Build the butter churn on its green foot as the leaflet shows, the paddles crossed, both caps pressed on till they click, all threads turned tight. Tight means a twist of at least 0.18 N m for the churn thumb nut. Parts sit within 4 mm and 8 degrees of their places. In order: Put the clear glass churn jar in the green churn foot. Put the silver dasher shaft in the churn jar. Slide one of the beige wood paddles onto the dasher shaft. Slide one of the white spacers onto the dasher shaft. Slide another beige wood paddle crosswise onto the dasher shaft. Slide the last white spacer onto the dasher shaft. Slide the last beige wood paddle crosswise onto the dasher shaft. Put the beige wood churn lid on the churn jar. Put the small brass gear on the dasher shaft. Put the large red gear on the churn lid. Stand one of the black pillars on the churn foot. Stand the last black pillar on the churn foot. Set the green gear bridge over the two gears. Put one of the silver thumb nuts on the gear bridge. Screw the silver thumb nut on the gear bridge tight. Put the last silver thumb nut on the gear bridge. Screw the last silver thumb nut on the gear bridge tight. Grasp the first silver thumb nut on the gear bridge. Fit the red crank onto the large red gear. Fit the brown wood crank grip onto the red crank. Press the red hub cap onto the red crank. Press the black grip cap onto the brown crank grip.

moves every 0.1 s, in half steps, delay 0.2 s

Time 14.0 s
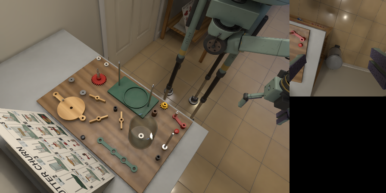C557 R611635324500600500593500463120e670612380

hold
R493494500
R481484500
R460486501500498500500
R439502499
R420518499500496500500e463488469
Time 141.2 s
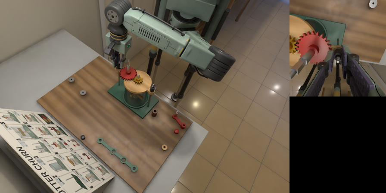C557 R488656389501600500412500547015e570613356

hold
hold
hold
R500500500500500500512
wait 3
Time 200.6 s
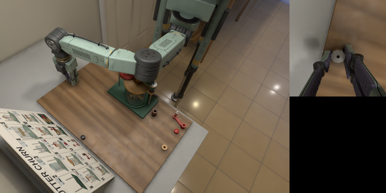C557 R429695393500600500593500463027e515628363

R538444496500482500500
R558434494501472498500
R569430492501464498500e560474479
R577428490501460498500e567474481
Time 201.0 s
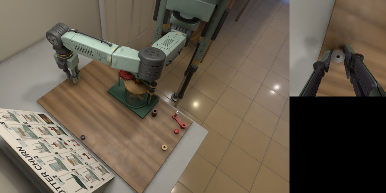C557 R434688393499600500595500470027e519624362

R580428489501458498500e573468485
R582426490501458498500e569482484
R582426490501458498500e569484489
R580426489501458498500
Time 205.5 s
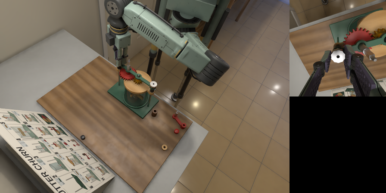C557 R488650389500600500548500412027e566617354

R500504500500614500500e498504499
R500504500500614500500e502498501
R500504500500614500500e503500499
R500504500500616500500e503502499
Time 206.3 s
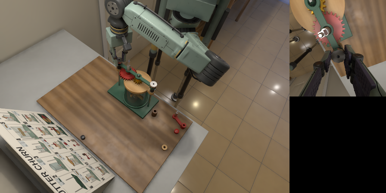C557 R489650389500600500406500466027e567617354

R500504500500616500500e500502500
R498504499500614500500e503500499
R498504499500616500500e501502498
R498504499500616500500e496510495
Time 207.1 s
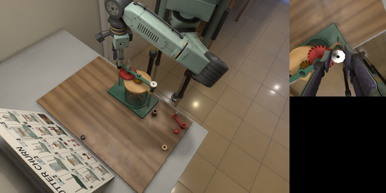C557 R489650389500600500467500595027e566618354

hold
R500498500500492500500
R500500500500452500500e516472512
R500500500500410500500
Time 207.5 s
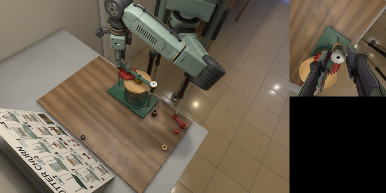C557 R489650389500600500508500600037e565621352

R502500501500390500500e534438529
R500500500500386500500e526452523
R502500501500384500500e510480511
R500500500500386500500e505494503
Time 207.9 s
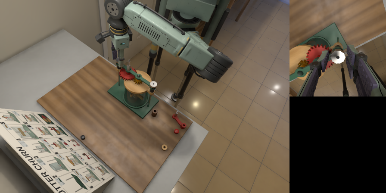C557 R489650389500600500454500589037e569612356

R500500500500384500500e502498501
R499500502500382500500e499504497
R499500502499386502500e500500500
R500500500500386500500e502498501
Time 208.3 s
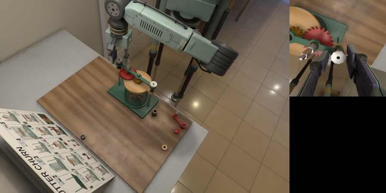C557 R489650389500600500402500522037e571609358

R500500500500386500500e500502500
R499500502500386500500e498502499
R499500502500384500500e498502499
R500500500500384500500e497504498
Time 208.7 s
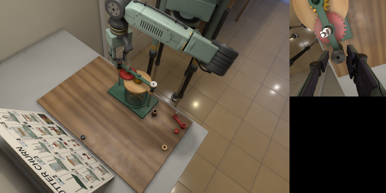C557 R489650389500600500414500449037e571609358

R498500499500384500500e501496503
R498500499500386500500e501494503
R500500500500386500500e498502499
R500500500500384500500e499502497
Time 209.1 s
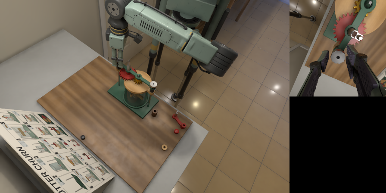C557 R488650389500600500494500400037e571609358

R500500500500384500500e498502499
R500500500500386500500e498502499
R498500499500386500500e503500499
R498500499500384500500e500500500
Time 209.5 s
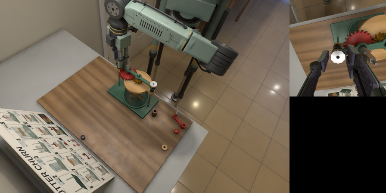C557 R488650389500600500572500430037e571608358

R500500500500384500500e499504497
R500500500500386500500e506490506
R501500498500384500500e507488507
R501500498500390500481
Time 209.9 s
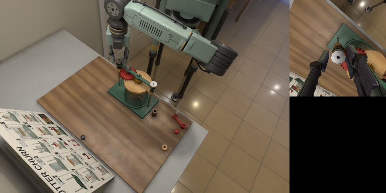C557 R488650389500600500600500508037e570609358

R501500498500432500500
R500500500500476500500
hold
R500500500
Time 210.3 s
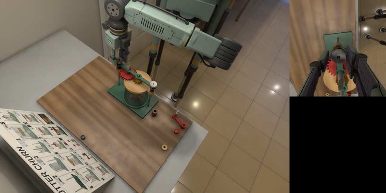C557 R488650389500600500570500572037e573604361

hold
hold
hold
hold
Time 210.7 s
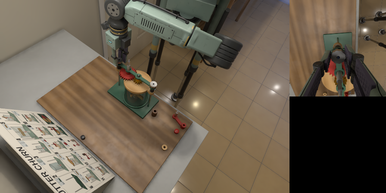C557 R488650389500600500568500573028e573604361

hold
hold
hold
R500500500500548500500
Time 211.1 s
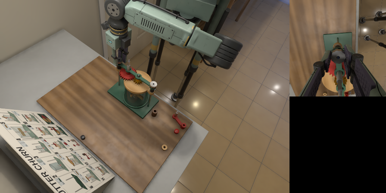C557 R488650389500600500568500573027e573604361

R500500500500596500500
R500500500500612500500
R500500500500612500500e472556473
R500500500500614500500e484532485
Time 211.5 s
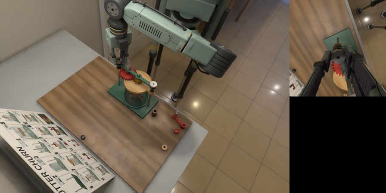C557 R488650389500600500594500535027e570610357

R500500500500618500500e496510495
R500500500500616500500e505492503
R500500500500614500500e502498501
R500500500500614500500e498508496
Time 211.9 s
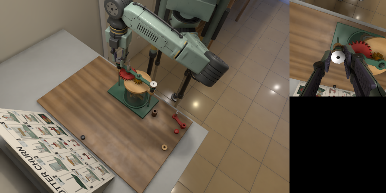C557 R488650389500600500588500452027e566617354

R500500500500616500500e500500500
R500500500500618500500e505492503
R500500500500614500500e502498501
R500500500500616500500e497506498
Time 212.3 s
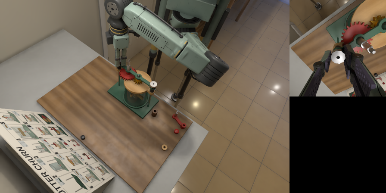C557 R488650389500600500531500405027e566617354

R500500500500614500500e498504499
R500500500500616500500e503496502
R500500500500616500500e500500500
R500500500500618500500e500500500
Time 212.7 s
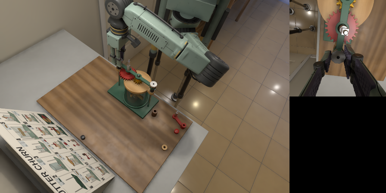C557 R489650389500600500441500420027e567618354

R500500500500616500500e502498501
R500500500500614500500e502498501
R500500500500614500500e496502500
R500500500500616500500e498502499
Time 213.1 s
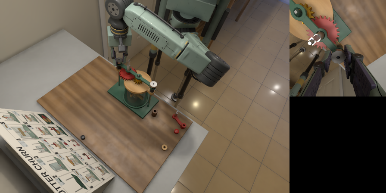C557 R489650389500600500400500493027e567617354

R500500500500618500500e499498502
R500500500500618500500e501494503
R500500500500616500500e496502500
R500500500500616500500e492508497
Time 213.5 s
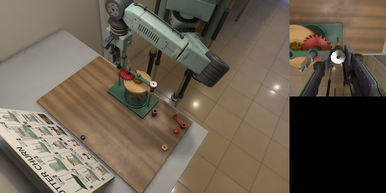C557 R489651389500600500430500571027e567618354

R500500500500608500510e484522492
R500500500500568500500
R500500500500524500500
hold
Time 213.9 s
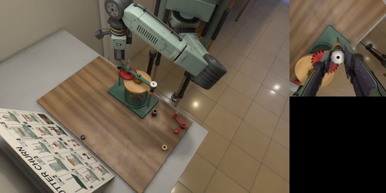C557 R489651389500600501502499600029e565620353

R500500500500492500500
R500500500500452500500
R500500500498408499500e527448522
R500498500498388499500e536432530
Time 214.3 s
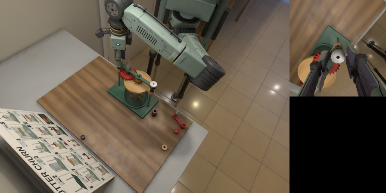C557 R489651389500600501500499600037e565621352

R502498501500384500500
R502500501502384501500e516472515
R500502500500384500500e503496502
R500500500500384500500e498504499
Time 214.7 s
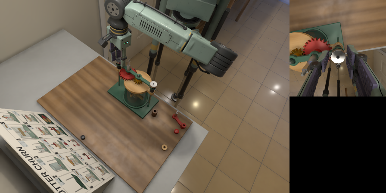C557 R489650389501600500427500568037e570609358

R499498502499386502500e499504497
R499498502499386502500e503496502
R499500502500384500500e501494503
R500502500501382498500e498502499
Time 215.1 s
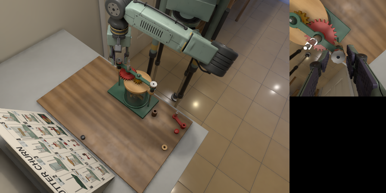C557 R489650389500600500401500490037e571609358

R500500500500384500500e496510495
R500500500500384500500e498502499
R499500502500386500500e500498500
R498500499500386500500e501494503
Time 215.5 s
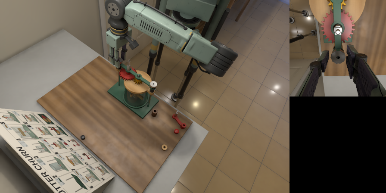C557 R489650389500600500444500417037e571609358

R498500499500386500500e500500500
R498500499500386500500e498506496
R500500500500386500500e502498501
R500500500500386500500e503496502
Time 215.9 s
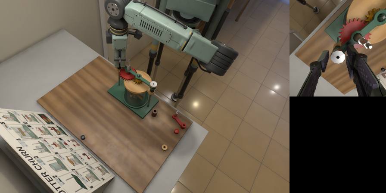C557 R488650389500600500526500403037e571608358

R500500500500384500500e500500500
R498500499500386500500e498506496
R498500499500382500500e499504497
R500500500500386500500e499504497
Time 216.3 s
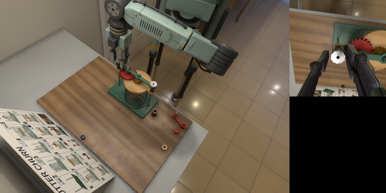C557 R488651389500600500590500457037e571608358

R501500498500386500500e505494503
R501500498500384500500e510482511
R500500500500392500481e510482511
R502500501500430500500
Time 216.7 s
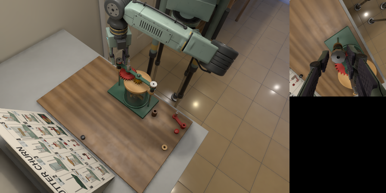C557 R488651389500600500592500540037e571608358

hold
hold
hold
R500500500500500500500
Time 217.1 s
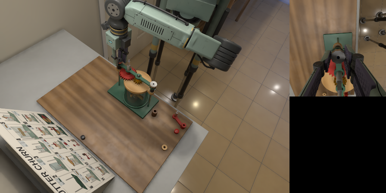C557 R488651389500600500568500574027e572605360

hold
hold
R500500500500548500500
R500500500500596500500
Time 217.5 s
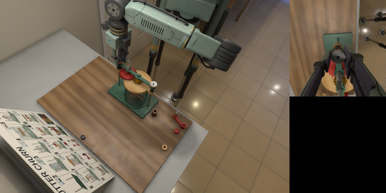C557 R488651389500600500568500574027e572605360

R500500500500614500500
R500500500500616500500e478544479
R500500500500618500500e486526489
R500500500500616500500e495508497
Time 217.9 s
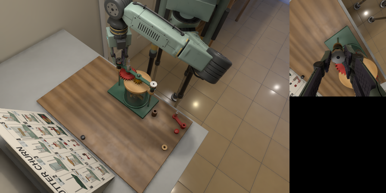C557 R488651389500600500599500516027e568615355

R500500500500616500500e503494502
R500500500500618500500e502492504
R500500500500618500500e498504499
R500500500500616500500e498504499
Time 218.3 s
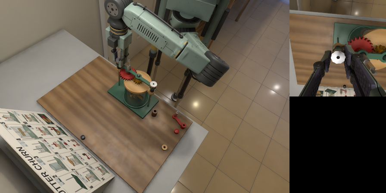C557 R488651389500600500583500444027e566617354

R500500500500614500500e502496501
R500500500500616500500e503494502
R500500500500614500500e503496502
R500500500500616500500e498504499
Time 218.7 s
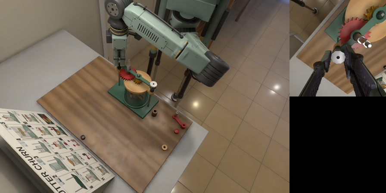C557 R488651389500600500510500401027e567617354

R500500500500618500500e498502499
R500500500500616500500e500500500
R500500500500618500500e502498501
R500500500500616500500e498502499
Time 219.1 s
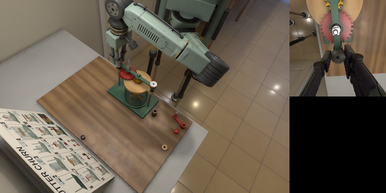C557 R489651389500600500424500435027e567618354

R500500500500614500500e500500500
R500500500500614500500e503494502
R500500500500614500500e502498501
R500500500500616500500e497506498
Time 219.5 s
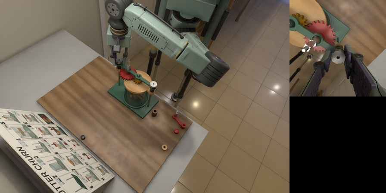C557 R489651389500600500401500516027e567618354

R500500500500616500500e497506498
R500500500500614500500e501494503
R500500500500616500500e493510496
R500500500500608500510e495508497
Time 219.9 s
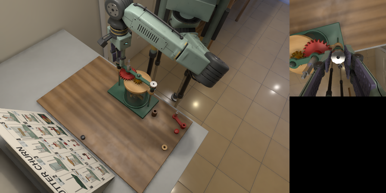C557 R489651389500600500448500585027e567618353

R500500500500568500500e502496501
hold
R500500500500504500500
R500500500500492500500
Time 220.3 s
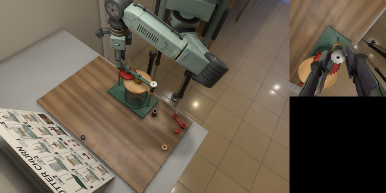C557 R489651389500600500506500600035e566618353

R500500500500452500500e514474511
R500500500500408500500e527448524
R500500500500388500500
R500498500500386500500e515470517
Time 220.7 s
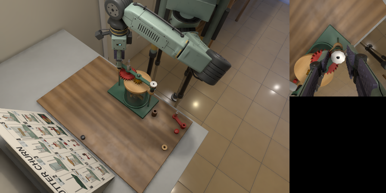C557 R489651389500600500484500599037e568616354

R500498500500386500500e505496503
R500500500500384500500e498508496
R502500501500384500500e501502498
R501500503500386500500e502498501
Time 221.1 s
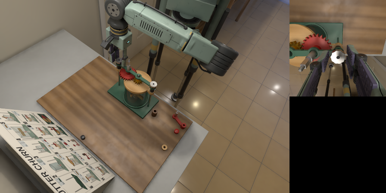C557 R489651389500600500415500552037e571609358

R499500502500382500500e502496501
R500500500500384500500e500500500
R500500500500384500500e497504498
R500500500500384500500e496508495
